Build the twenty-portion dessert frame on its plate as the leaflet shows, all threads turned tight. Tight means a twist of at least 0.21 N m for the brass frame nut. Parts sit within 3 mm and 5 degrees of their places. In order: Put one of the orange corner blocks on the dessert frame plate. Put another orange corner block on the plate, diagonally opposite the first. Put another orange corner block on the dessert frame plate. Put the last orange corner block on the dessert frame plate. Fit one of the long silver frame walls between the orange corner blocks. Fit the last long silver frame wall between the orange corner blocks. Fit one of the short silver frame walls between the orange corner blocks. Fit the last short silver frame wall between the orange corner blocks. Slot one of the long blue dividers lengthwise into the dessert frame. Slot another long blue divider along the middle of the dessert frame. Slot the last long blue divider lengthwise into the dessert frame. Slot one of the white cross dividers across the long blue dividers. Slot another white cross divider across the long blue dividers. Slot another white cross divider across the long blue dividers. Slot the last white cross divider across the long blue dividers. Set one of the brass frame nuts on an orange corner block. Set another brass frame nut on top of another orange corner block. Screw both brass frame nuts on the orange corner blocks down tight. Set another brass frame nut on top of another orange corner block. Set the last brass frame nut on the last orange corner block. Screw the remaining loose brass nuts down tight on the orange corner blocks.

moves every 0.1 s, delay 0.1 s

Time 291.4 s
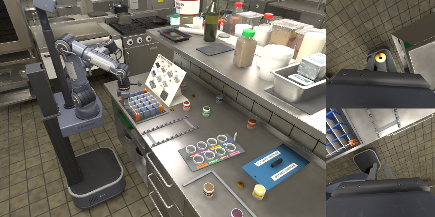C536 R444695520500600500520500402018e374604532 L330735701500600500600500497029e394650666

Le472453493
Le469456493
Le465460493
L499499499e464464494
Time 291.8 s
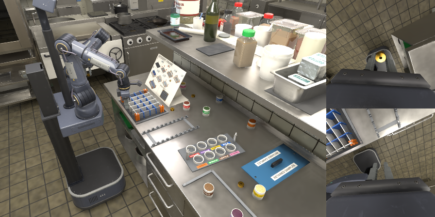C536 R444695520500600500520500402018e374604531 L330735701500600500600500498029e380631663

L499499499e463469496
Le462472497
Le462476497
Le463481497
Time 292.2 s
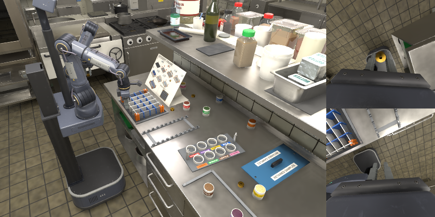C536 R444695520500600500520500402018e374603531 L330735701500600500600500497029e363618662

Le464484498
Le466487499
Le467490499
Le469492499
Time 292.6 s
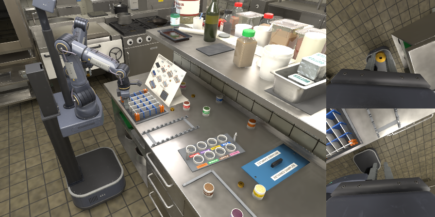C536 R444695520500600500520500402018e374603531 L329735701500600500600500497029e348612661

Le478495500
hold
hold
R505503505500497500528 L501493498499499500500
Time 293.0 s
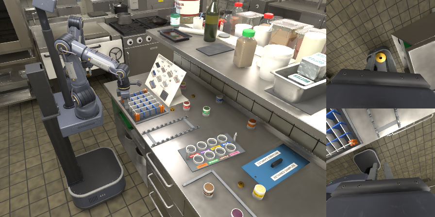C536 R444695520500600500520500402018e374603531 L329735701500600500600500498029e343611661

R511506511500494500500 L503486496499497500500
R519510519500490500500 L510488490500490500500
R526513526500485500500 L518495483500482500500
R531515531500483500500 L524498478500477500500
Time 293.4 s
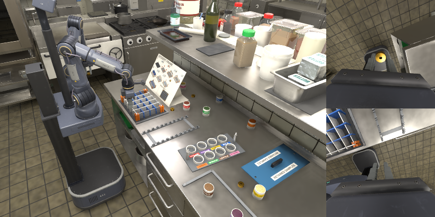C536 R452700529500600500535500406018e383605521 L334731697500600500599500513029e346609654

R533517534500482500500 L526498475500473500500
R534517536501481499500 L527498474500471500500
R534517536501481499500 L527498474500472500500
R534517537500480499500 L528498475500472500500
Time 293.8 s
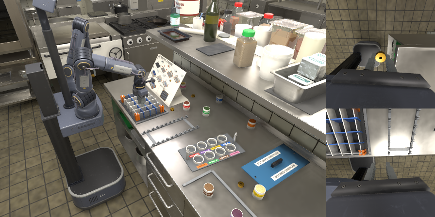C536 R467707544500600500560500420045e407617505 L346731686499600500585501552029e361610641

R534518537500480499500e558537494 L528498474500472499500
R533517535500481500500 L526498474500472499500
R533516535500481500500 L526498475500472499500
R534517536500481499500 L527498475499472500500
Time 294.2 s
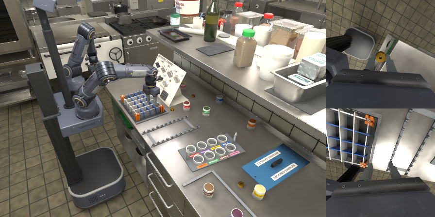C536 R483715560499600500581501442046e431633507 L359730675500600500555500583029e373616621

R533517536500481499500 L526498476499473500500
R533516535500481499500 L523498478500475500500
R533516536500481499500e533535530 L520499480500478499500
R533516535500481499500 L516499484499482499500
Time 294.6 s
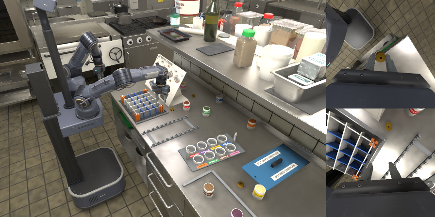C536 R498723576500600500595500467046e448647519 L370729665499600500520500598029e379625602

R532516534501481499500 L513499488499486500500
R529515531501483499500 L509499492500490500500
R525513526500486499500 L505499494500493499500
R519513520500489499500 L501499497
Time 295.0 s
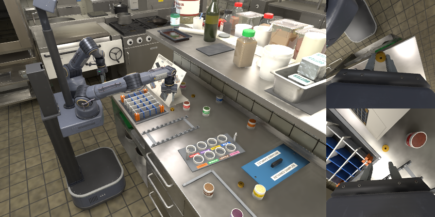C536 R511730590499600500600501492046e456660535 L374729661500600500503500600029e379629594

R512514513500492499500
R506513506
R502511502500499499500
R500506500
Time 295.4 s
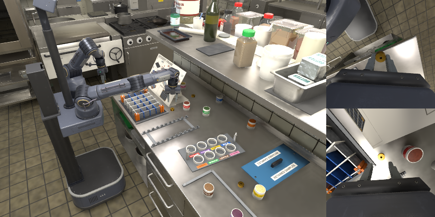C536 R515737594500600500600500500046e458666541 L374729660500600500503500600029e379629594

R500502500
hold
hold
R498498500
hold
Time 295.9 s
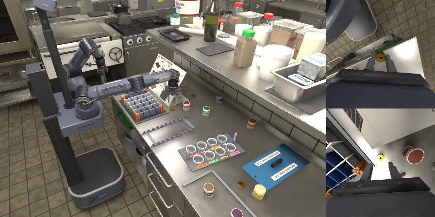C536 R516738594500600500600500500046e458666541 L374729661500600500503500600029e379629594

hold
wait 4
R499498501
hold
hold
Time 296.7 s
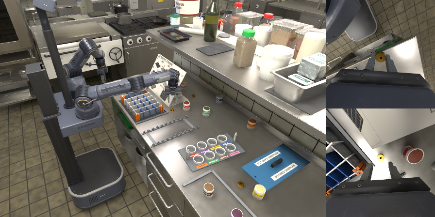C536 R516737594500600500600500500046e458666541 L374729661500600500503500600029e379629594

hold
R498506500
R498514500e503512499
R499522501
R500527501
